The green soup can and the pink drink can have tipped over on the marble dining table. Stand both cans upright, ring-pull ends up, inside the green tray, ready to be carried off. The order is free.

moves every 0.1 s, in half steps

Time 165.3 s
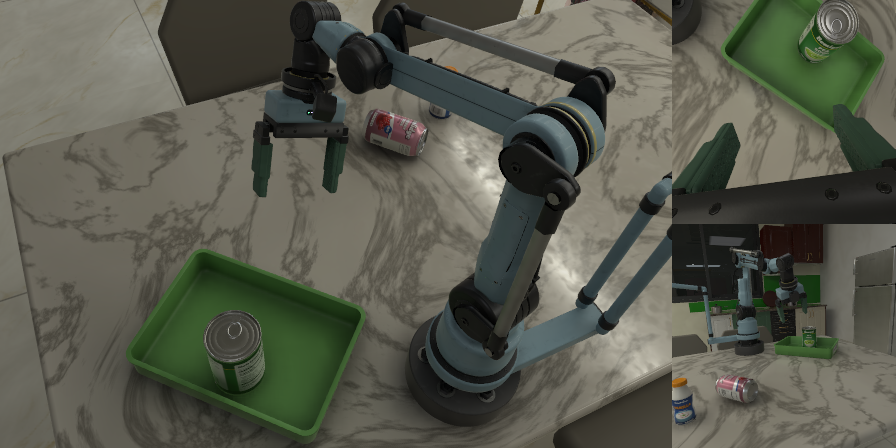C552 R491657394488590458411472465093

R557490607535482517500
R561496607537482517500
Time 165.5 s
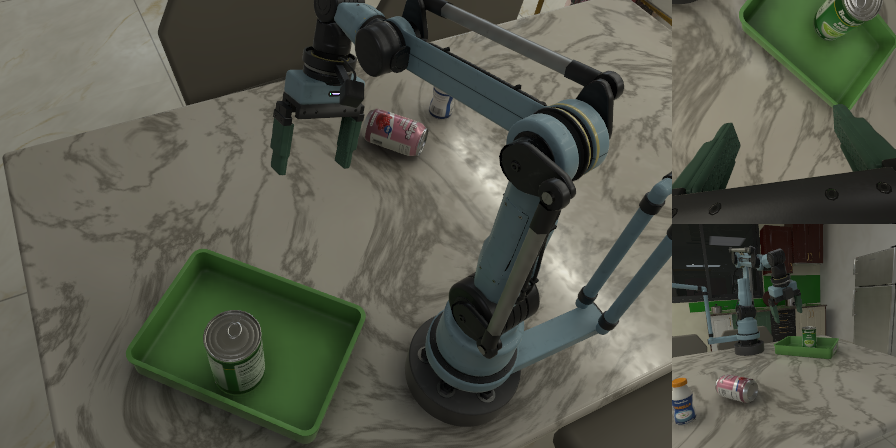C552 R497656404485593467415471457093

R565502604537482517500
R566508600535482517500
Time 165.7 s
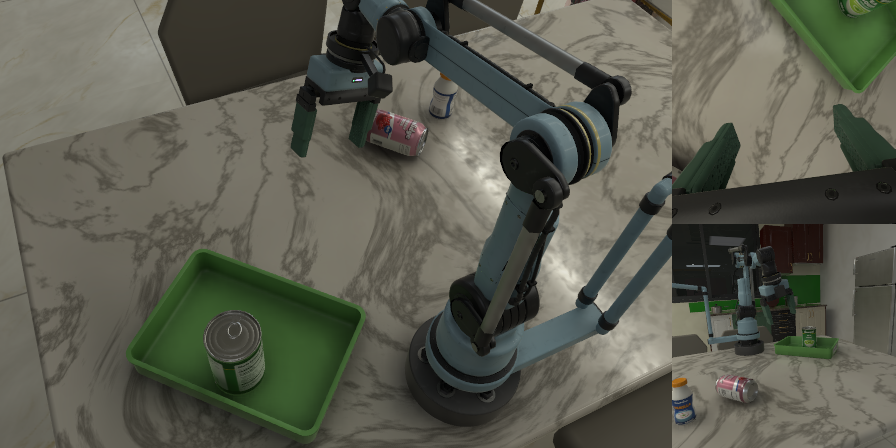C552 R503656414481595477419471448093

R572516595535482517500
R573522593537482519500
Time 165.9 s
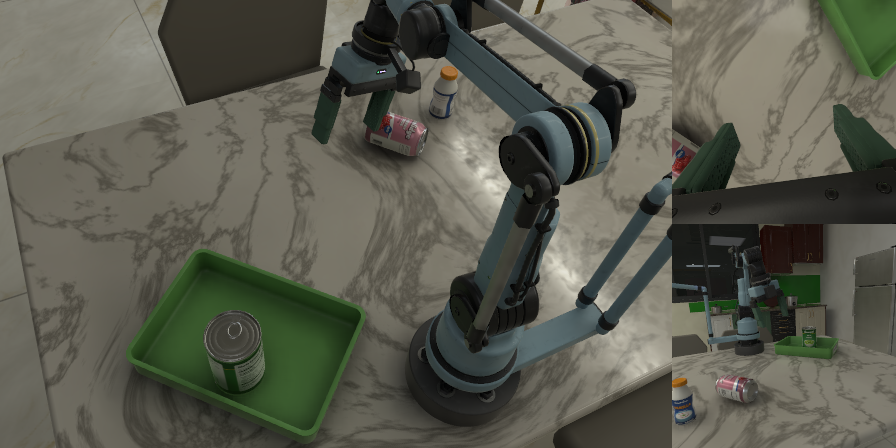C552 R510658423476596486425473440093

R575528589537482519500
R576534586535480517500
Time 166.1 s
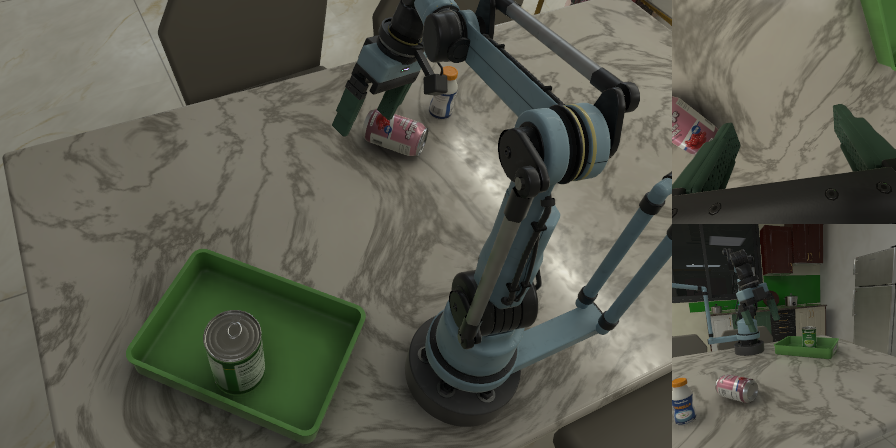C552 R517660431470595496430475433093

R580538582535480517500
R579542576535482517500
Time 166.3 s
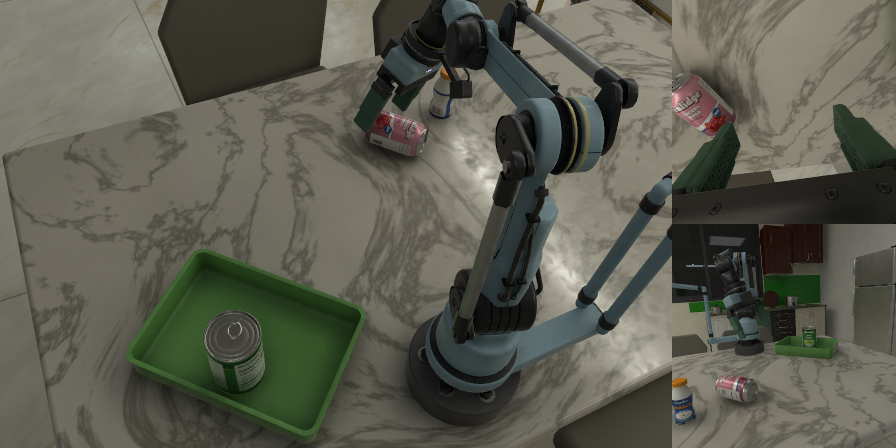C552 R525664439464593504437479425093

R578544570535484517500
R578548566535482517500
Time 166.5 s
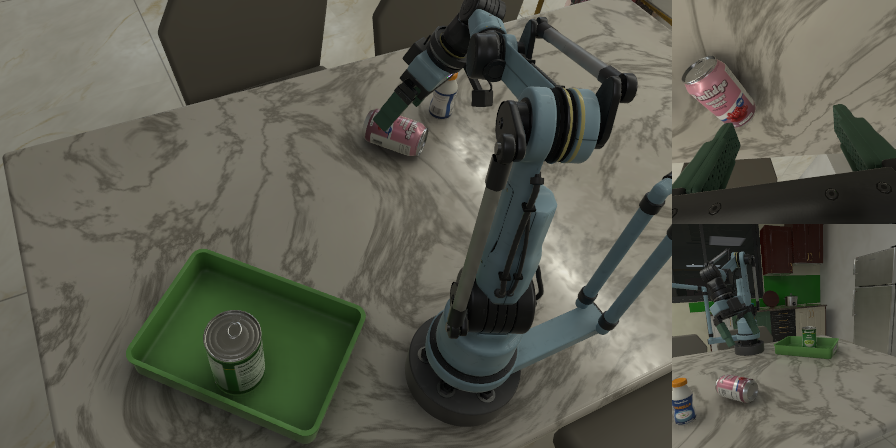C552 R532668446458590512442484420093

R577550564535482517500
R575552558532482516500
